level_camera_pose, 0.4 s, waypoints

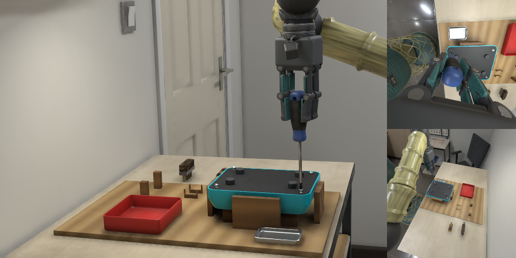R 202 229 1237, 0 100 -1, -80 1 60, 31. Base. Camera 1339, -1 20 98, 100 4 0
R550557559500600499420501560031 B500500500

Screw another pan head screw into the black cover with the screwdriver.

R551558559500600499458501591000
